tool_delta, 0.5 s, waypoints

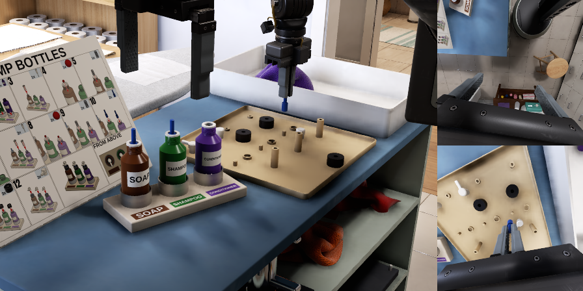R 168 532 1523, 0 100 0, 69 0 72, 7. L -56 245 752, 0 100 0, 71 0 -71, 110. Base. Camera 650, 1 40 91, 100 -3 0

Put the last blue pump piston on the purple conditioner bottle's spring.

R465316426500499500498 L499500500500500500500 B500500500
